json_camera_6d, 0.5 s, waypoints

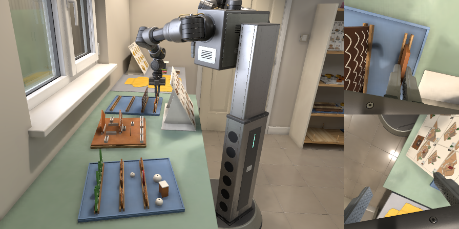R 178 -386 1715, -3 92 38, -77 22 -59, 110. L -103 -137 1834, -3 92 38, 100 4 -1, 6. Base. Camera 636, 3 -92 -38
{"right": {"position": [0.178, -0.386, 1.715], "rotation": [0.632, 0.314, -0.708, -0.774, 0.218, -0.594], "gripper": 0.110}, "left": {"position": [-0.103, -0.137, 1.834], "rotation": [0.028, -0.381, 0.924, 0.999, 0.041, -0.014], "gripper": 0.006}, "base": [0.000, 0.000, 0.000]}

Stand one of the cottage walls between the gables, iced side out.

{"right": {"position": [0.178, -0.386, 1.715], "rotation": [0.632, 0.315, -0.708, -0.774, 0.218, -0.594], "gripper": 0.110}, "left": {"position": [-0.106, -0.164, 1.815], "rotation": [0.001, -0.382, 0.924, 0.999, 0.031, 0.011], "gripper": 0.000}, "base": [0.000, 0.000, 0.000]}
